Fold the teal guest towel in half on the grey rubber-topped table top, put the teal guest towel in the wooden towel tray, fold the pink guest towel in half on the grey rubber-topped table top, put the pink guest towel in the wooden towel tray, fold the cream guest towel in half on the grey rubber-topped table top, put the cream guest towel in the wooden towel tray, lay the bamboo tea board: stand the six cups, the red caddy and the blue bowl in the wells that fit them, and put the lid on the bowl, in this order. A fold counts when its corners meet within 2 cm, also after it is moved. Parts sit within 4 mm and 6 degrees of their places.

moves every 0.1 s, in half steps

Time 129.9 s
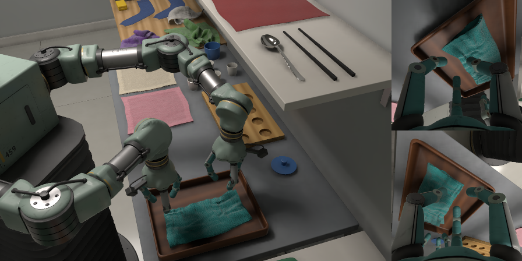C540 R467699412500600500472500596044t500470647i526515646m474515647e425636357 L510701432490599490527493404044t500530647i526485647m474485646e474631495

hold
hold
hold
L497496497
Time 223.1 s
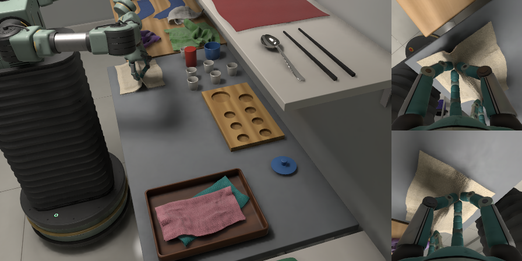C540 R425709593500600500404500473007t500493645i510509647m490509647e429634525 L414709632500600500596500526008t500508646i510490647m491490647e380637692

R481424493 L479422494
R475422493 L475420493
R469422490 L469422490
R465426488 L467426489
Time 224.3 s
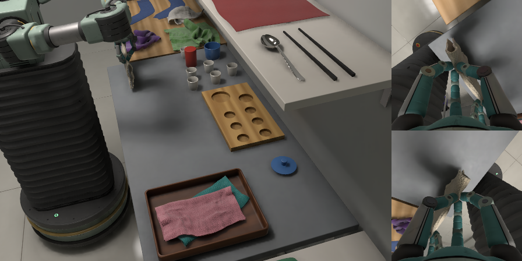C540 R415687590500600500404500473007t500493645i510509647m490509647e427619521 L404687629500600500596500526008t500508646i510490647m490490647e377622694

L497498500
hold
hold
hold
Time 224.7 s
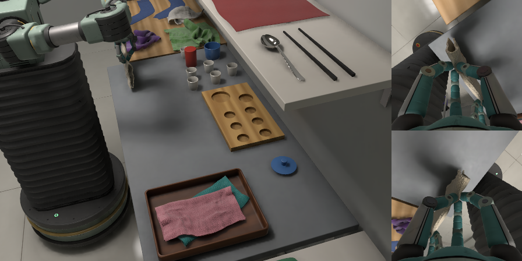C540 R415687590500600500404500473007t500493645i510509647m490509647e427619521 L404687629500600500596500526008t500508646i510490647m490490647e377622694

hold
hold
hold
hold
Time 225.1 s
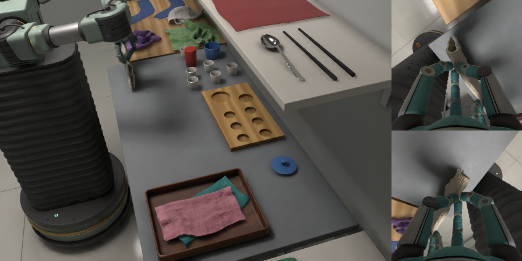C540 R415687590500600500404500473007t500493645i510509647m490509647e427619521 L404687629500600500596500526008t500508646i510490647m490490647e377622694

hold
hold
hold
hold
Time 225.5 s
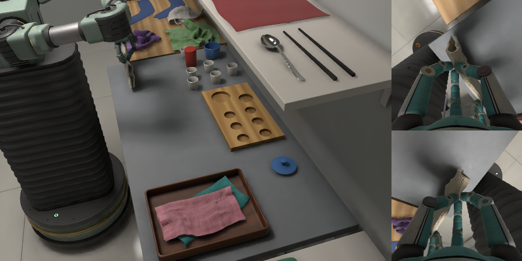C540 R415687590500600500404500473007t500493645i510509647m490509647e427619521 L404687629500600500596500526008t500508646i510490647m490490647e377622694

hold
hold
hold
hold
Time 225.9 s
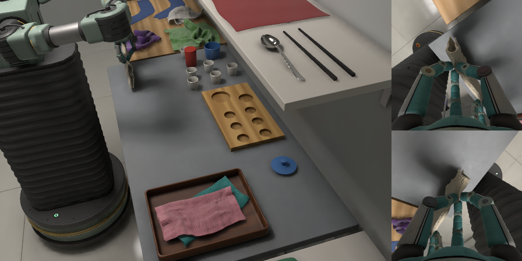C540 R415687590500600500404500473007t500493645i510509647m490509647e427619521 L404687629500600500596500526008t500508646i510490647m490490647e377622694

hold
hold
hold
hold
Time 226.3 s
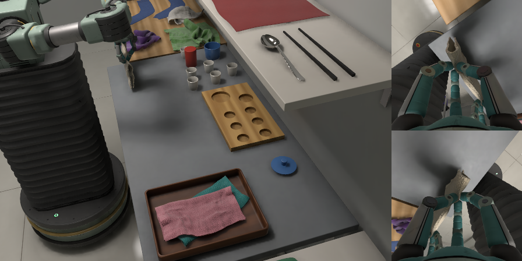C540 R415687590500600500404500473007t500493645i510509647m490509647e427619521 L404687629500600500596500526008t500508646i510490647m490490647e377622694

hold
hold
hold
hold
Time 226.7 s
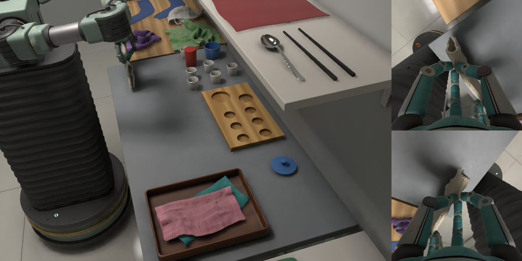C540 R415687590500600500404500473007t500493645i510509647m490509647e427619521 L404687629500600500596500526008t500508646i510490647m490490647e377622694

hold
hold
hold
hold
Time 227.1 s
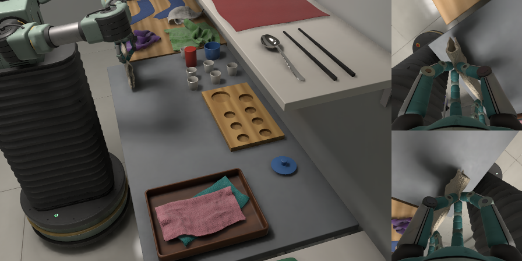C540 R415687590500600500404500473007t500493645i510509647m490509647e427619521 L404687629500600500596500526008t500508646i510490647m490490647e377622694

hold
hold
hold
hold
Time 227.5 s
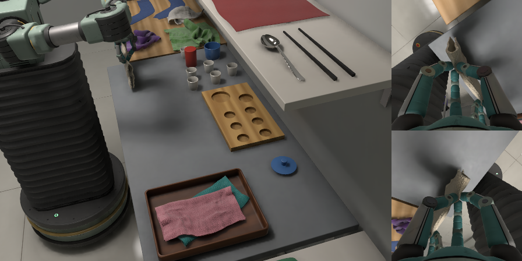C540 R415687590500600500404500473007t500493645i510509647m490509647e427619521 L404687629500600500596500526008t500508646i510490647m490490647e377622694

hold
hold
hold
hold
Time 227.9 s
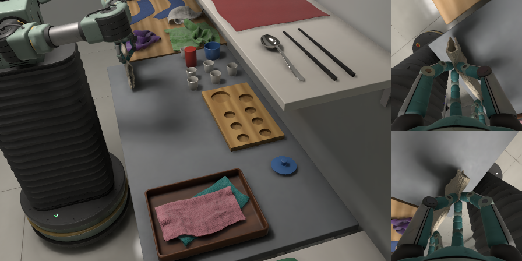C540 R415687590500600500404500473007t500493645i510509647m490509647e427619521 L404687629500600500596500526008t500508646i510490647m490490647e377622694

R500496500 L503496500
R507498502 L507498502
R514506504 L514506504
R524518506 L522518507
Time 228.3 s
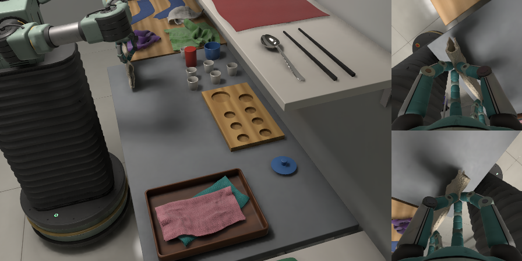C540 R416687590500600500404500473007t500493645i510509647m490509647e427619522 L406687629500600500596500526008t500508646i510490647m490490647e377622693

R532532509499500501500 L532532509501498501500
R542542511498500504500 L540540512500498503500
R547548514498500507500 L550548514498500507500
R554552516498500510500 L554552516498500510500
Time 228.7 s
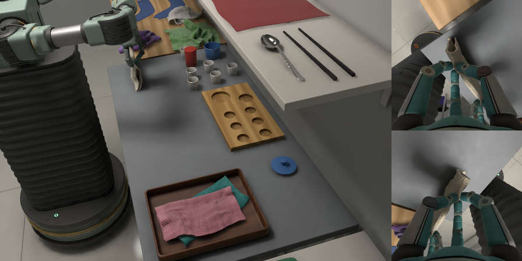C540 R423694592497600499404497473007t500493645i510509647m490509647e428623523 L412694631498600499596503527008t500508646i510490647m491490647e379626692

R557556516496500511500 L558556518496500514500
R561560518496500514500 L561558518495500515500
R564562518496500517500 L563560519495500515500
R565562520496500517500 L565562520495500515500
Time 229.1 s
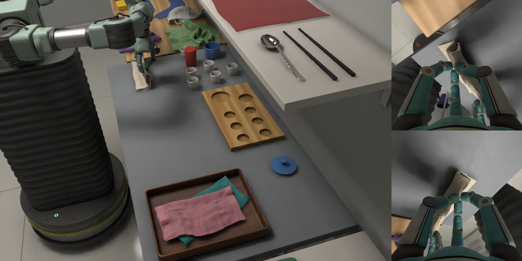C540 R433704595489599497404489473007t500494645i510509647m490509647e429629528 L422703634489599497596512527009t500508646i510490647m490489647e382632689

R565560520495500515500 L565560520495500515500
R564556518495500512500 L564558518496500514500
R561550518496500511500 L560550519496500511500
R557542516 L556542518498500507500
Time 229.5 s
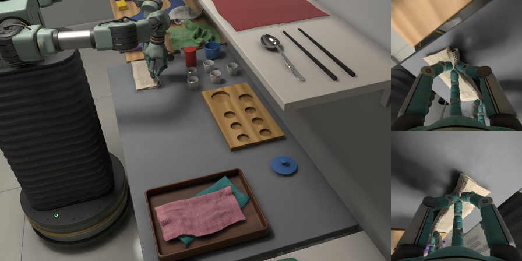C540 R443713597481598494406480474007t500494645i510509647m490509647e429636536 L432713637481598495594520526009t500508646i510490647m490489648e387638681

R550532514500500506500 L549532516498500504500
R542522511498500504500 L540522512498500504500
R531512508 L532512509
R521506506 L522504507
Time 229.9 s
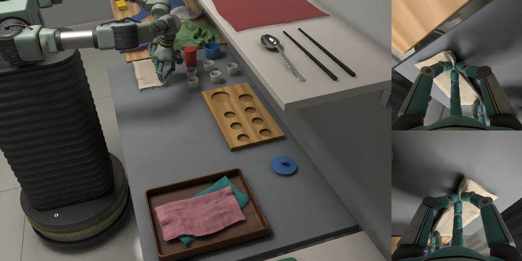C540 R450716599478597494406477474007t500494645i510510647m490510647e428639544 L439716639478597494594523526009t500508646i510490647m490489648e390641675

R511502504
L504500502
L500498500
hold
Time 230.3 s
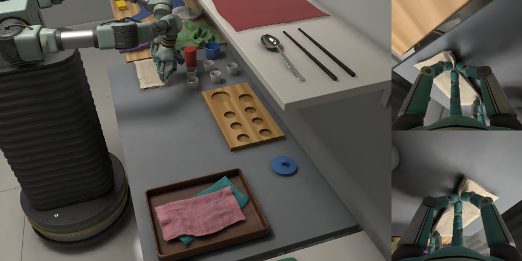C540 R451717600479597494406478474007t500494645i510510647m490510647e428640545 L440717639478597494594523526009t500508646i510490647m490489648e391641673

hold
Lt500505499
Lt500507499
Lt500508499
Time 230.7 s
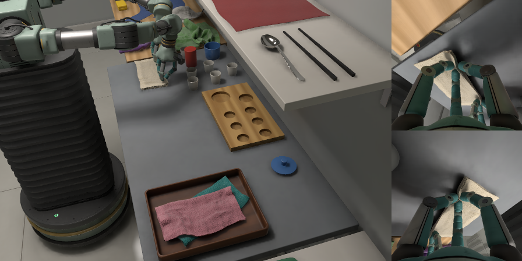C540 R451717600479597494406478474007t500494645i510510647m490510647e428640545 L440717639478597494594523526010t500514645i511493647m490492647e391641673

Lt500511500
Lt500513502
Lt500511502
hold
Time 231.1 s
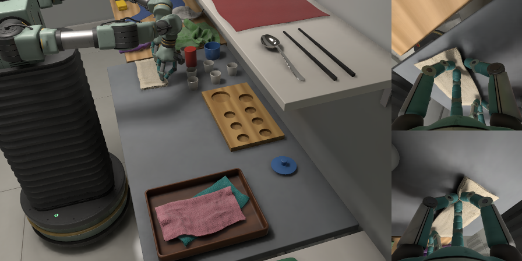C540 R451717600479597494406478474007t500494645i510510647m490510647e428640545 L440717639478597494594522526018t500527647i510494647m490494647e391641673

hold
Lt500501500
hold
hold
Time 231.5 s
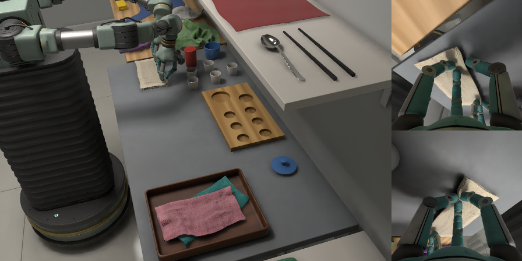C540 R451717600479597494406478474007t500494645i510510647m490510647e428640545 L440717639478597494594522526019t500528647i510494647m490494647e391641673

Rt500493499
hold
Rt500492499
Rt500488502
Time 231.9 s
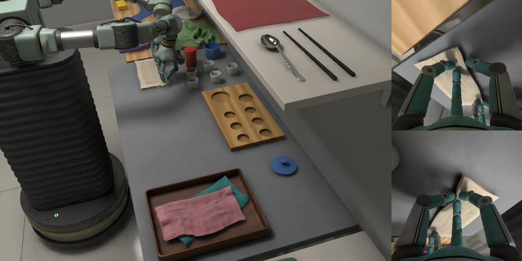C540 R451717600479597494406478474010t500486644i511507647m490507647e428640545 L440717639478597494594522526019t500528647i510494647m490494647e391641673

Rt500487502
Rt500487502
hold
hold
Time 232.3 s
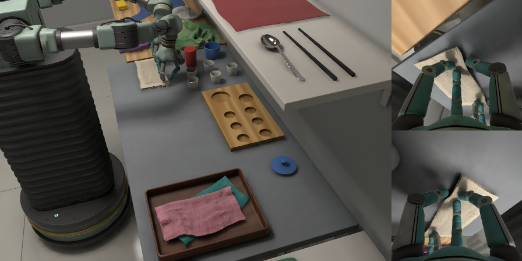C540 R451717600479597494406478474019t500472646i511506647m490506647e428640545 L440717639478597494594522526019t500528647i510494647m490494647e391641673

hold
hold
R499490499 L497490500
R499482499 L499484499
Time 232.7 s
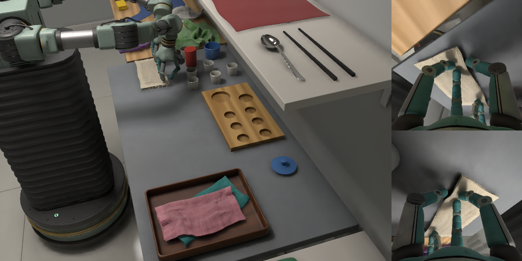C540 R451717600479597494406478474019t500471647i511506647m490506647e428640545 L440716639478597494594523526019t500528647i510494647m490494647e391641673

R499470499 L499472499
R499464499 L499464499
R496462498 L497462500
R496466498 L494466500
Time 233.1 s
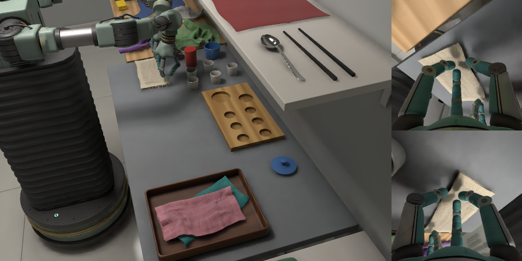C540 R451712600479598494406478474019t500471647i511506647m490506647e428637545 L440712639478597494594522526019t500528647i510494647m490494647e391638674

R496476498 L494476500
R496484498
hold
hold
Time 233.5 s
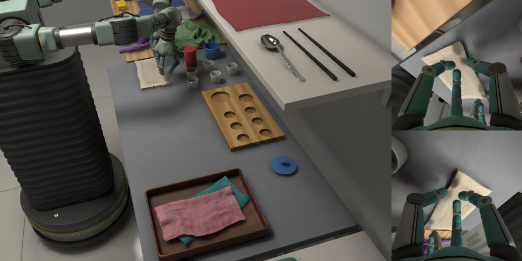C540 R451710600479597494406478474019t500471647i511506647m490506647e428635544 L440710639478597494594522526019t500528647i510494647m490494647e391636674

hold
R496508498 L500506500
R496518498 L503516500
R496532498 L503530500
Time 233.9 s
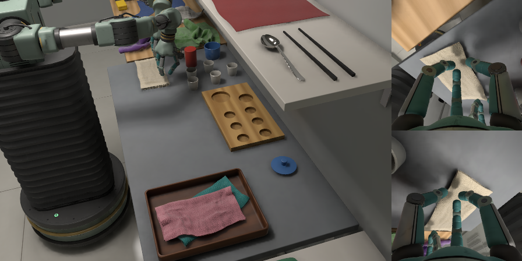C540 R451711600479597494406478474019t500471647i511506647m490506647e428636544 L440711639478597494594523526019t500528647i510494647m490494647e391637674

R496538498 L504538502
R496536498 L503536500
R496530498 L500532500
R496520498 L499522499
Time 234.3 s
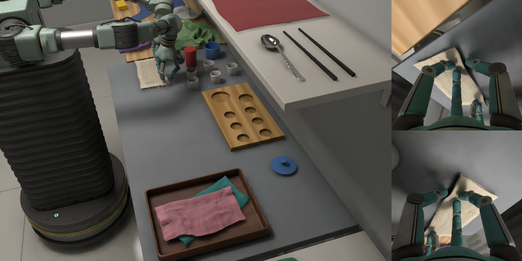C540 R451717600479597494406478474019t500471647i511506647m490506647e428639545 L441717639478597494594523526019t500528647i510494647m490494647e392641672

R496514498 L497514500
hold
hold
hold
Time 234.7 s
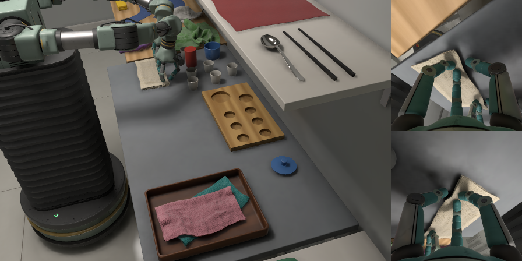C540 R451718600479598494406478474019t500472646i510506647m490506647e428641545 L441718639478597494594522526019t500528647i510494647m490494647e392642672

hold
Rt500501500 Lt500500499
Rt500506503
Rt500507503
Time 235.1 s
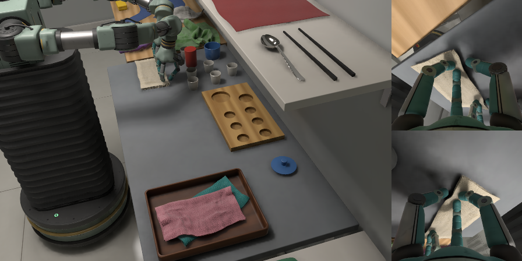C540 R451718600479598494406478474018t500474648i510506647m490506647e428641545 L441718639478597494594522526018t500528646i510494647m490494647e392642672

Rt500506502
Lt500500501
R495504497500500503500
hold
